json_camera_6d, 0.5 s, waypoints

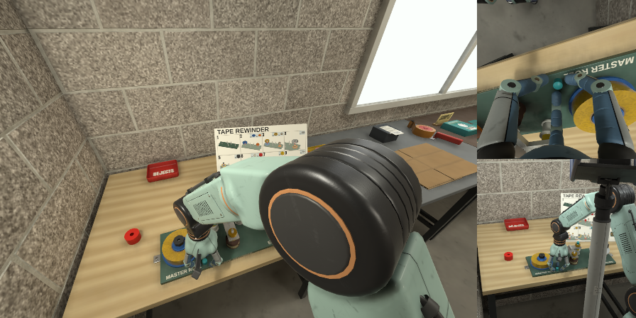R -105 319 592, 0 81 58, -89 -26 38, 29, tips 0 -23 146, 21 12 146, -18 11 146. Base. Camera 619, 0 -81 -58
{"arm": {"position": [-0.105, 0.319, 0.592], "rotation": [-0.460, 0.516, -0.722, -0.888, -0.264, 0.376], "gripper": 0.029, "thumb": [0.000, -0.023, 0.146], "index": [0.021, 0.012, 0.146], "middle": [-0.018, 0.011, 0.146]}, "base": [0.000, 0.000, 0.000]}

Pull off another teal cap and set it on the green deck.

{"arm": {"position": [-0.105, 0.284, 0.567], "rotation": [-0.460, 0.516, -0.722, -0.888, -0.264, 0.376], "gripper": 0.019, "thumb": [0.000, -0.020, 0.145], "index": [0.017, 0.009, 0.144], "middle": [-0.016, 0.009, 0.145]}, "base": [0.000, 0.000, 0.000]}
